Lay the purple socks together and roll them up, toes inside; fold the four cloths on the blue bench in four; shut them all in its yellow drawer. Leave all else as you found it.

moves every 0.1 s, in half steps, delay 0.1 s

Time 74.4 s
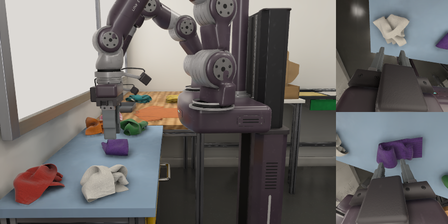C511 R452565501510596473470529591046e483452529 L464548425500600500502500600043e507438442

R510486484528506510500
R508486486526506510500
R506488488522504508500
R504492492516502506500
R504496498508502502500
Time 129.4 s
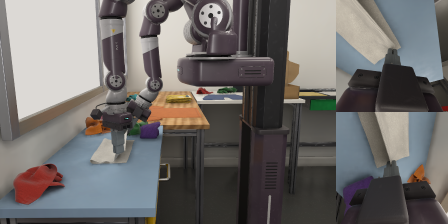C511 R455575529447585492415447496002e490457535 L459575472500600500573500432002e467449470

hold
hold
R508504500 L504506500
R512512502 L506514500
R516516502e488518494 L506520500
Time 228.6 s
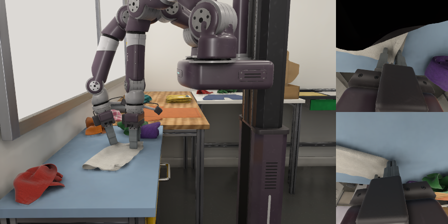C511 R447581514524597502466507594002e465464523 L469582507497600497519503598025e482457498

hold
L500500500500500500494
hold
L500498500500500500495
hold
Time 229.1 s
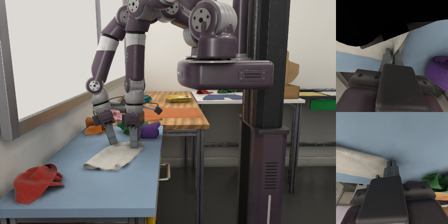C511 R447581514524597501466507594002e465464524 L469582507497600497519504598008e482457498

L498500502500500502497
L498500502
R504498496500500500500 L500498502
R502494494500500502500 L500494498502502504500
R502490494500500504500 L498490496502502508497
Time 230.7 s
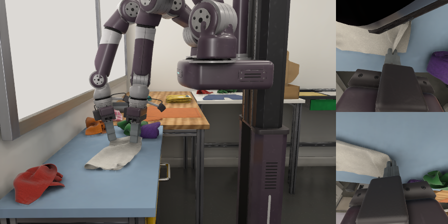C511 R446576511517599501465505594002e467458522 L468576504487599498522505597002e492454490

R502504502500498500500 L502504502
R502510506498496500500 L502508504500498500500
R500516508498496500500 L502512504502496500500
R500518510498496500500 L500516504502496500500
R502514508 L500514502
R500510506500496502500 L502508502502498500500
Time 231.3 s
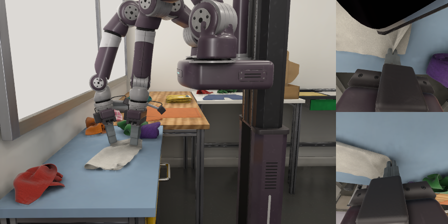C511 R447580513518598500463507592002e466462523 L468580505487599498519504598002e492457491

hold
hold
R502498500500500500500
hold
hold
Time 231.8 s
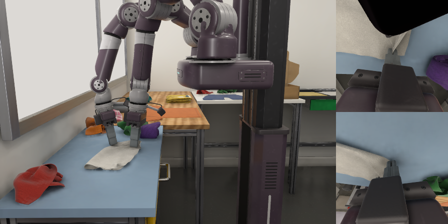C511 R447581513517598500462507592002e466462523 L468581506487599499519503598002e492458491

R500500500 L502500500500500500524
L500500502
L500498504500500498500
L500498506
hold
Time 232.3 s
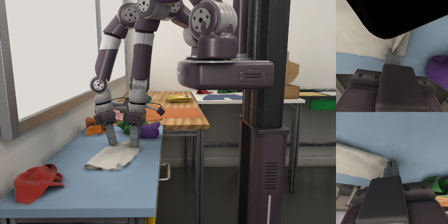C511 R446581513517599500462507592002e466462523 L468581507488599499519503598022e490458492

hold
hold
R502498500500498500500 L500500502500498500500
R502498500500494498500 L498502504500496500500
R502498498500494498500 L496502506500496500500
R500498498502494498500 L496502506500496500500
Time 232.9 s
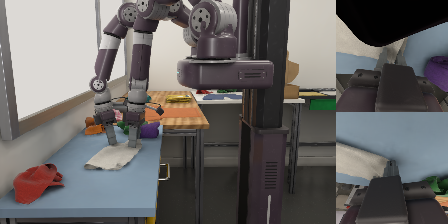C511 R446581513518598500459507591002e466463523 L467581507488599499517503599026e490458493

L498502502
L500500500
hold
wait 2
R502498500
L502502500
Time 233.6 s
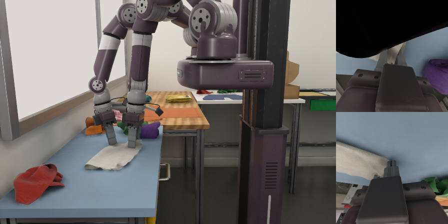C511 R446581513519598501457507590002e466463523 L467582508488599498516503599026e489459494

L502504500
L502504498
hold
hold
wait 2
L502504498498498502497
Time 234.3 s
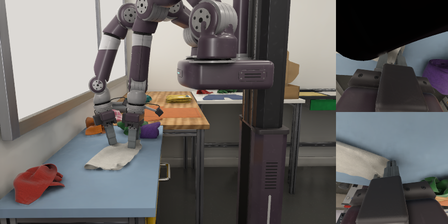C511 R446581513519598501457507590002e466463523 L467582508488599499516503599026e489459494

hold
L500504500498500500497
hold
L500504498500500500497
L502504498
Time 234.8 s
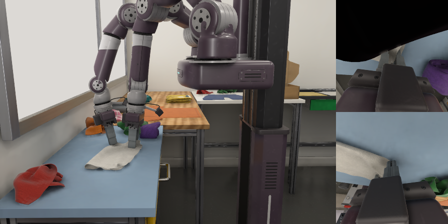C511 R446581513519598501457507590002e466463523 L466582508488599498515504599018e489459494

L502504498500500502497
hold
L502504498498500500497
hold
L502504498500500500497
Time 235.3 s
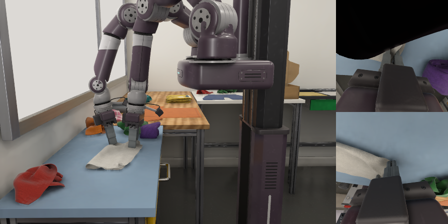C511 R446581513519598501457507590002e466463523 L467582508488599498515504599013e489459494

hold
L502504498500500500497
hold
L502502498
hold
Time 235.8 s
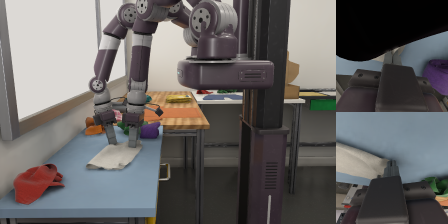C511 R446581513519598501457507590002e466463523 L467582508488599498515503599006e489459494

L502504498500500500497
L502504498
hold
L502504498500500502508
hold
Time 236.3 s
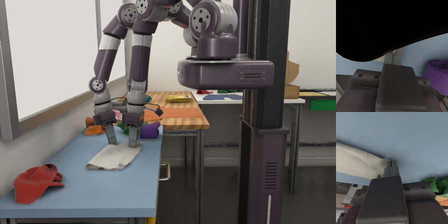C511 R446581513519598501457507590002e466463523 L467582508488599498515503599003e489459493

L502504498500500500508
hold
L502504498500500500508
hold
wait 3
L502504498500500500504
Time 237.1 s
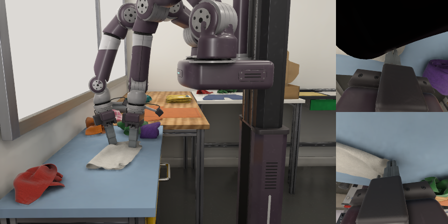C511 R446581513519598501457507590002e466463523 L467582508488599498515503599003e489459493

hold
hold
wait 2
R502494496 L502500496
R500490494500502502500 L502494494498502502500
R500488492500504504500 L502488494
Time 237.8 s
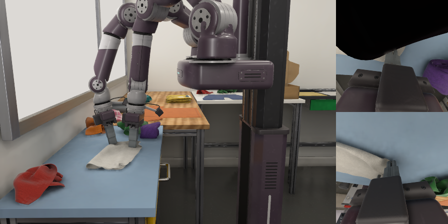C511 R446580513518598501458507591002e466462522 L467582507488599498516504599002e490459493

R502486492500504504500 L504484494498502502500
R500484492500504504500 L504482492498502502500
R500484492 L504482492500502504500
R500488492500502502500 L504486492500502502500
R500492494 L502490496
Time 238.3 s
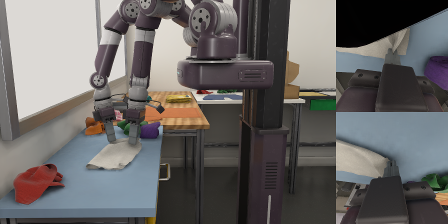C511 R446577510515599501461505592002e467458521 L467578506485599498517505598002e493455490

R500496498500502502500 L500494498498502500500
hold
hold
hold
R500488490 L502488492500500504500
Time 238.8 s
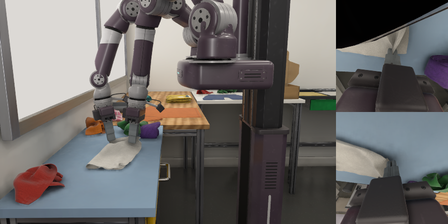C511 R446576510514599501462505592002e468458521 L467577505485599497518506598002e492455490

R498476480498500502500 L500476482502500506500
R496468472498500504500 L498468474502500508500
R493464466498500504500 L496464468500502508500
R493462462498500502500 L493462464500502508500
R491462460496500502500e508488492 L493462462500500506500e513468466
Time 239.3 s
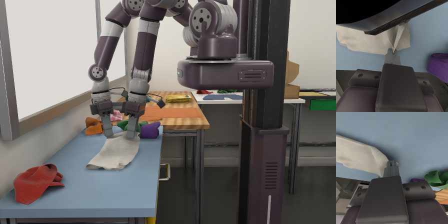C511 R444568502512599499462506592002e471452518 L465568498479598499519505598002e498449481

R491464458e510492496 L493464462500500506500e510468472
R491468458498500502500e512496494 L493468460498500506500e508472472
R491472456e512498492 L493472456e502474472
R489476454e508502492 L493476454e496474474
R487486448 L491484452
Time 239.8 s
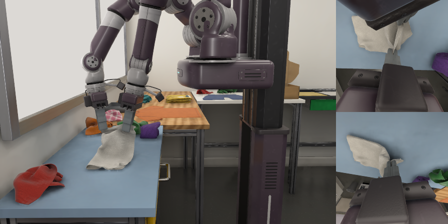C511 R441560490511599497461507592002e475450514 L463560487475597499519506598002e500441473

R487496448 L491494450498500500500
R487506448498500502500 L493504450
R489514454 L493512454
R491514464 L495514464
R494510474 L498510476498502500500
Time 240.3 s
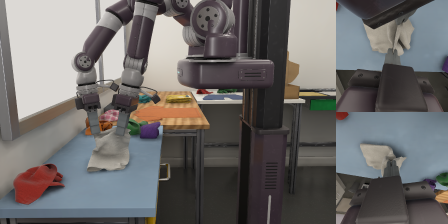C511 R439561477511599497462507592002e474457507 L460562474475597499519506598002e499442465

R498506488e500512494 L502504488e494504496
R500502498498500500500 Le496500502
hold
hold
hold
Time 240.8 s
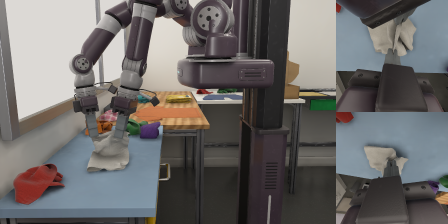C511 R438562476512599496462508592002e474458506 L460562473475597498520507598002e498442465

R498504494500496502500 L504506496500496500500
R498508484500494502500 L504512492498492502500
R500514476498492504500 L502516488498490502500
R500516472496488504500 L504520484498488502500
R502518470496488504500 L506522482498486502500
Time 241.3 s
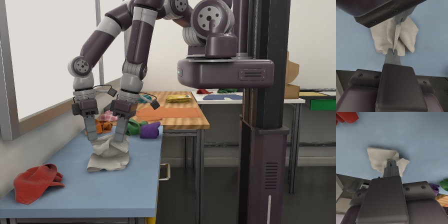C511 R438565471511599496455508589002e474462504 L460566470474597495512508599002e498446464

R500518468498488504500 L504522484498486502500
R500520470498488504500 L504522484498486500500
R502520470496488502500 L504524482500484500500
R502520472498486502500 L504524482500484502500
R500522474498484502500 L504522484498484502500
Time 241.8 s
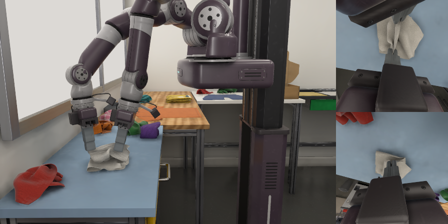C511 R438571462509599496445508583002e475471499 L460573465474596491499509600002e494451464

R502526474498482502500 L504522484500484500500
R502526474498482502500 L504522484500486500500
R502526474500488502500 L502520482500492500500
R500524474 L504520482500496500500
R500518480498498502500e498522486 L504516488e492512496
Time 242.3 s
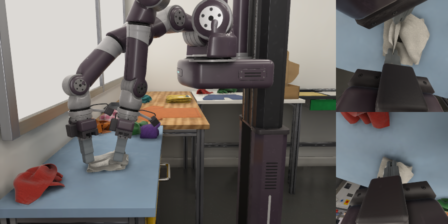C511 R438578456510600497435508576002e476480496 L459578460475596489489508599002e491455463

R502512488 L504510492
R502504494 L506504496
hold
hold
hold
R498498502500500500500
